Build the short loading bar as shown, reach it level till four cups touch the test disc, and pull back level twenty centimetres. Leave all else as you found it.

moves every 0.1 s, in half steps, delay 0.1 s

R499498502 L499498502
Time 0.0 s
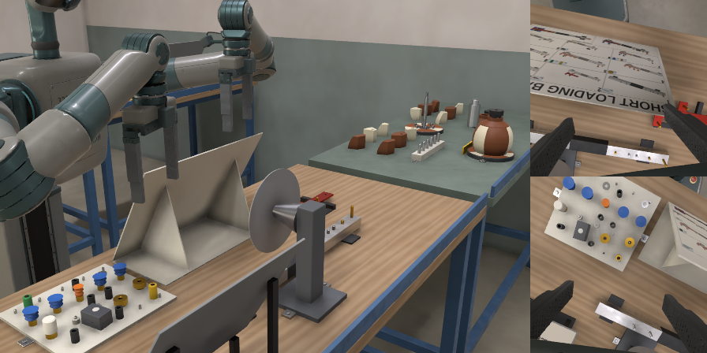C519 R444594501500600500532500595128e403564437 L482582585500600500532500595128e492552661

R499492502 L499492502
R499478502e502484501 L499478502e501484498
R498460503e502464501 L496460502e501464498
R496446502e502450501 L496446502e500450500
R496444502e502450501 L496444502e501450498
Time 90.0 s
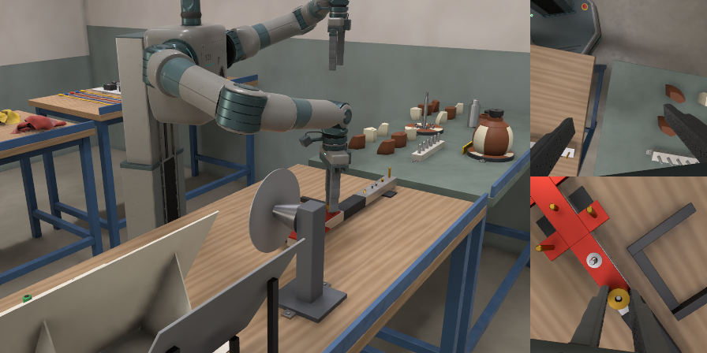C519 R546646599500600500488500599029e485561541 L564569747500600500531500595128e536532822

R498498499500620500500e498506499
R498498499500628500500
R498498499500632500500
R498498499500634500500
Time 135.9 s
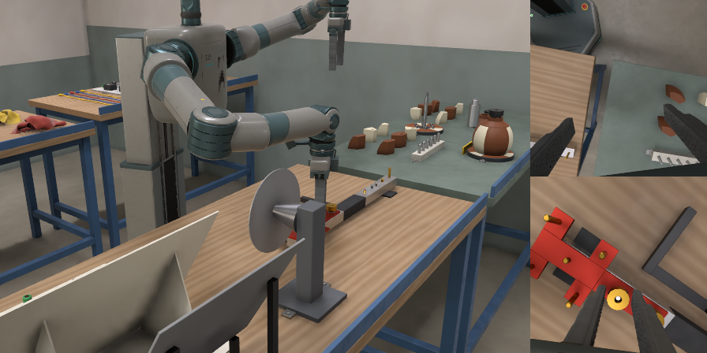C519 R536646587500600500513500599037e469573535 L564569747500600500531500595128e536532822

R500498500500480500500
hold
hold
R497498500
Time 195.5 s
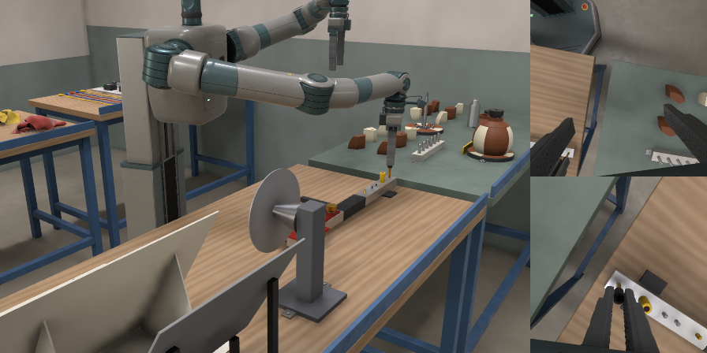C519 R602639673500600500478500402014e532570624 L564569747500600500531500595128e536532821

R497542498
R496538499
R496522499
hold
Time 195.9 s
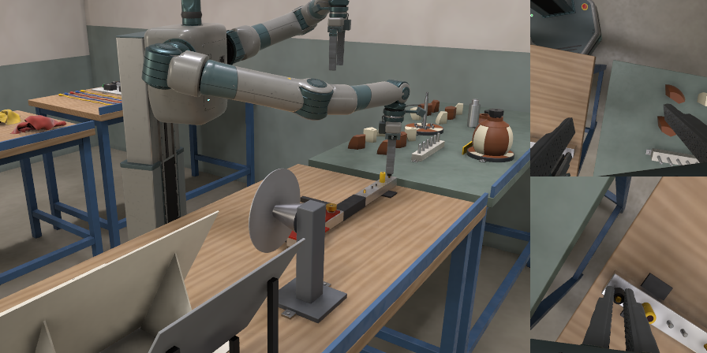C519 R602646673500600500478500402014e531574625 L564569747500600500531500595128e536532821

hold
hold
R497500498500500500521
hold
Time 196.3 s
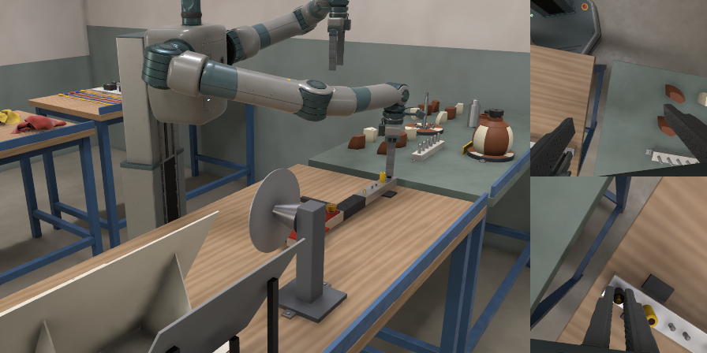C519 R602647673500600500478500402014e531574625 L564569747500600500532500595128e536532821

hold
hold
R496494499
R497480500
R497462500
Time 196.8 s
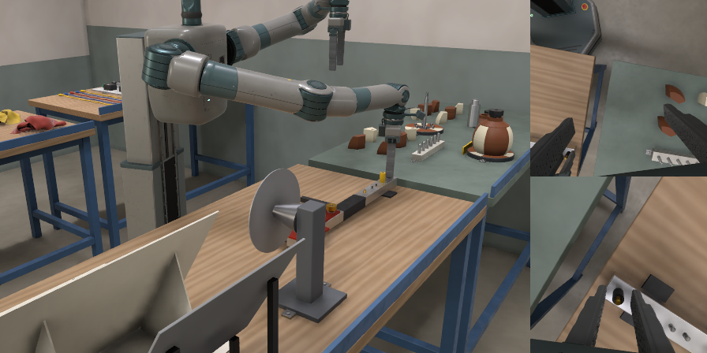C519 R602647673500600500478500402035e531574625 L564569747500600500531500595128e536532821

R497438498
R490422493500500500490
R466424469
R438438439
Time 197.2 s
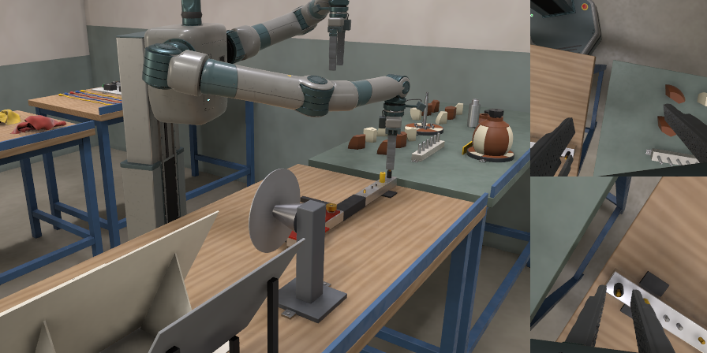C519 R602639673500600500478500402032e532570623 L564569747500600500531500595128e536532821

R409462409
R392482394
R383494387e445530346
R380500387
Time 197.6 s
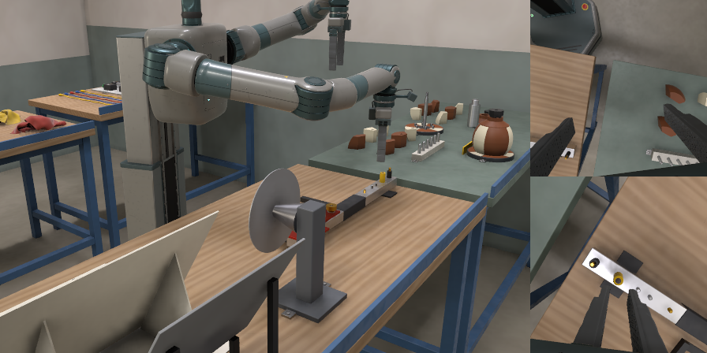C519 R590631660501600500478500402025e528569601 L564569747500600500531500595128e536532821

R380500387
R380500387
R381500385
R381500385
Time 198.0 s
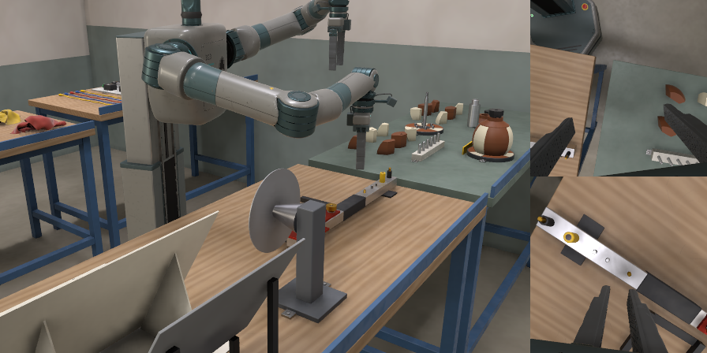C519 R570631641501600500478500402025e516573575 L564569747500600500531500595128e536532822

R381500385
R380500387
R381500385
R381500385
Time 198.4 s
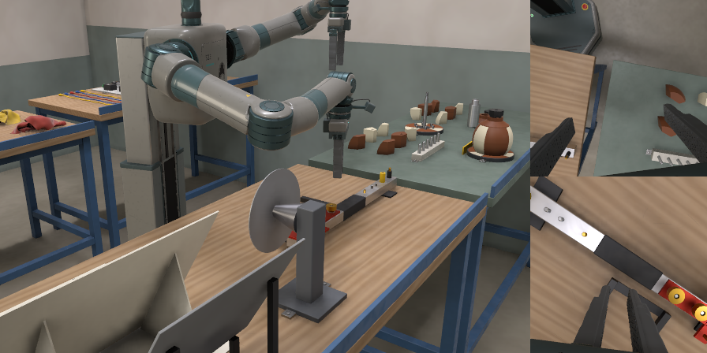C519 R550631622501600500478500402025e498575555 L564569747500600500532500595128e536532822

R380502387
R380502387
R379500389
R379500391
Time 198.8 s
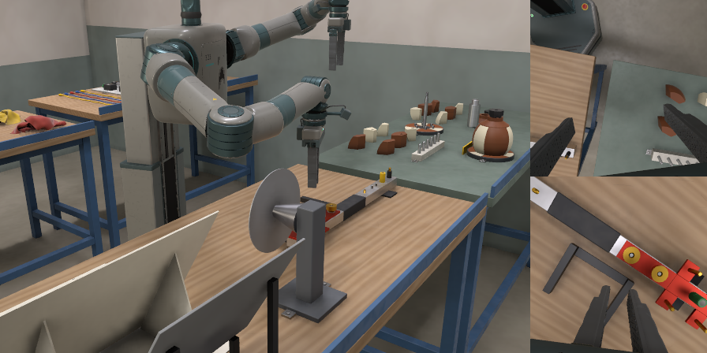C519 R530631603501600500478500402025e475573538 L564569747500600500531500595128e536532822

R375500396
R373502399
R371502403
R368502406
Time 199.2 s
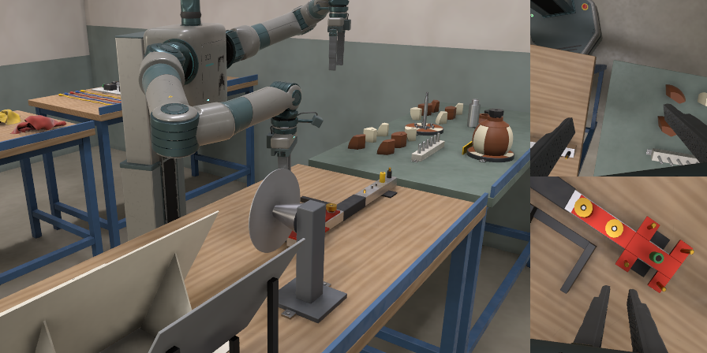C519 R509631584501600500478500402025e446569527 L564569747500600500531500595128e536532822

R366502409
R365502413
R364504415
R363504417500502500500
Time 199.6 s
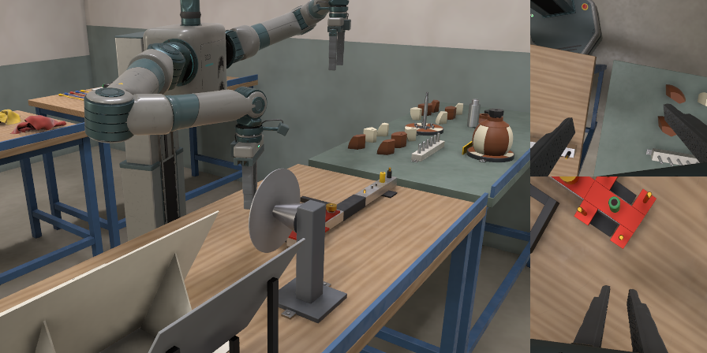C519 R486632568500600500478500402025e414559524 L564569747500600500531500595128e536532822

R363502417e330414553
R363502417
R364502418
R363504417
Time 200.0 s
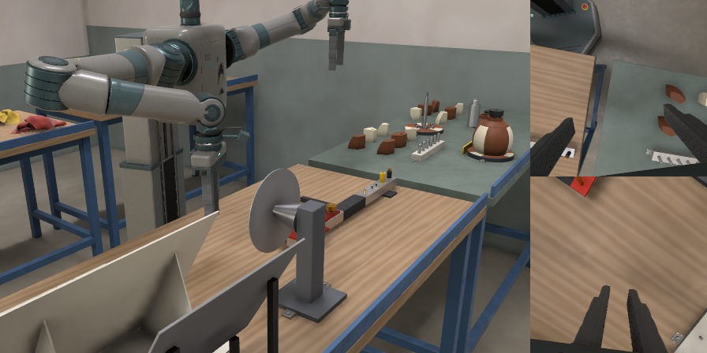C519 R463633554501600500478500403025e383544533 L564569747500600500531500595128e536532821

R363504417
R363502417e407440580
R363502417e415450579
R364502418e426460575
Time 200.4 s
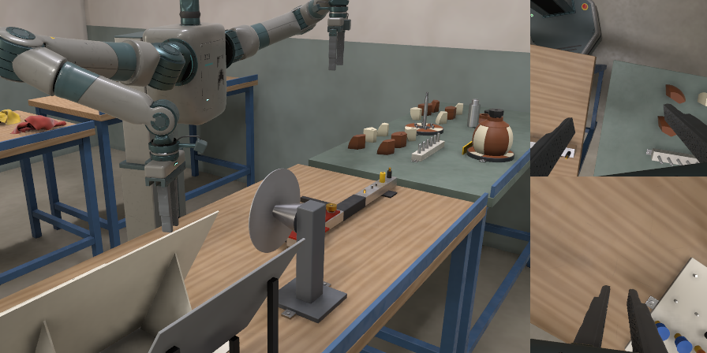C519 R440634539501600500478501403025e362531547 L564569747500600500531500595128e536532821

R363502417499500502500e437470568
R363504417e450480557
R363504417e458488549
R367508420e464496541
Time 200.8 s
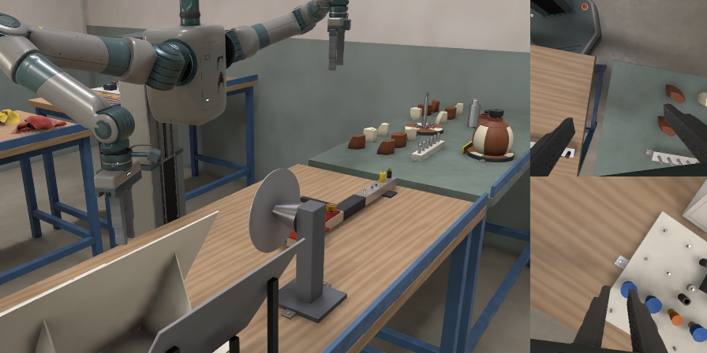C519 R416634525500600501478501403025e351525559 L564569747500600500531500595128e536532821

R388524433
R413542449
R447548470
R474542485
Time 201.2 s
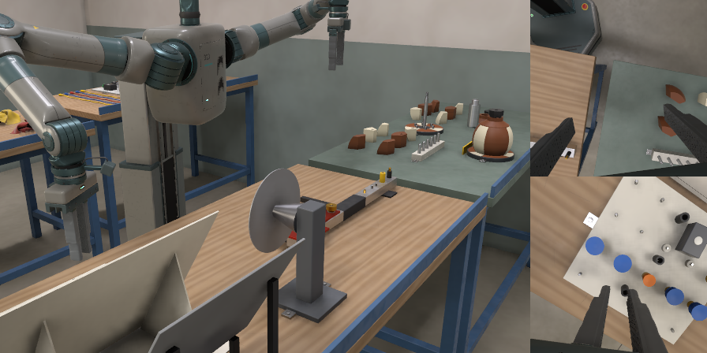C519 R396638513501600501477501403025e346526564 L564569747500600500531500595128e536532821

R491524496
hold
hold
hold
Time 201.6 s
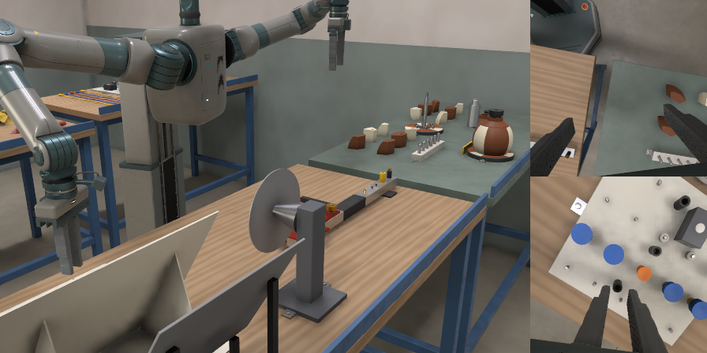C519 R393644510500600500478500403025e347528562 L564569747500600500531500595128e537532821

hold
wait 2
R502500504
hold
hold
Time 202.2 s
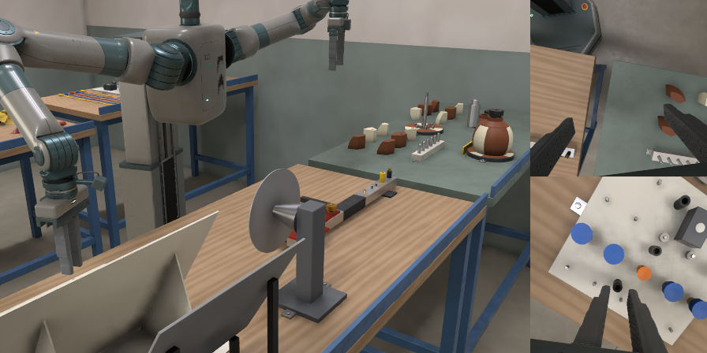C519 R393644511500600500478500403025e347528563 L564569747500600500531500595128e537532821

hold
hold
R500512503
R500528503500502500500
R500540503e505524486
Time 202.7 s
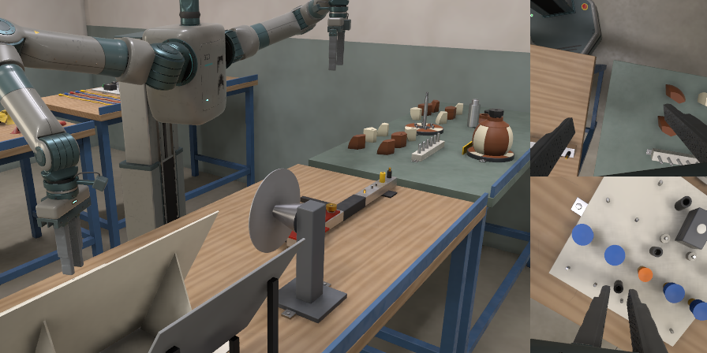C519 R393645511500600500478500403025e347528562 L564569747500600500531500595128e537532821

R499542502e504524488
R499538502e508520486
R498530503
hold
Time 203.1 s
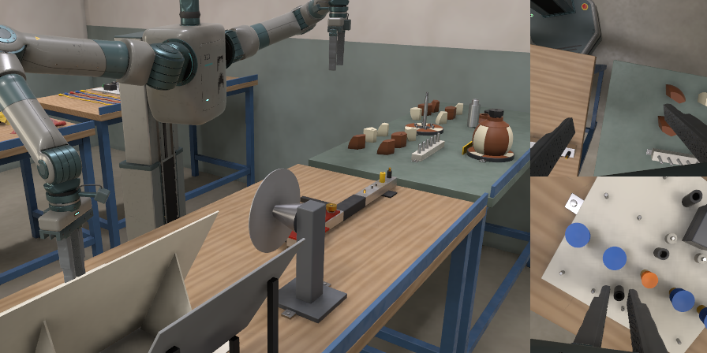C519 R394652511500600500477500403025e348532560 L564569747500600500532500595128e537532821

R499506502
hold
hold
R499498502500500500474
